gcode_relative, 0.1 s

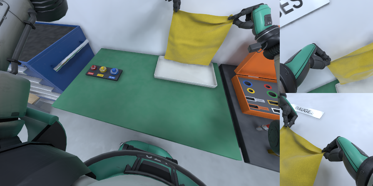R 762 -248 276, 77 53 -36, 30 20 93, 0, tips 15 47 123, 25 53 126, 5 37 120, -10 43 56, -22 42 51. L 755 17 312, 32 -30 -90, -94 1 -34, 0, tips 15 -40 125, 23 -48 125, 5 -47 126, -10 -43 56, -22 -42 51. Base. Head 16 49. Camera 135 21 466, 52 18 -83, 27 -96 -4

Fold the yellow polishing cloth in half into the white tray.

T1 G91 G1 X-3.5 Y1.8 Z-6.5 A-0.3 B0.2 C0.0 S0.1
T2 G91 G1 X-5.7 Y2.1 Z-5.3 A-0.1 B0.2 C0.0 S0.5
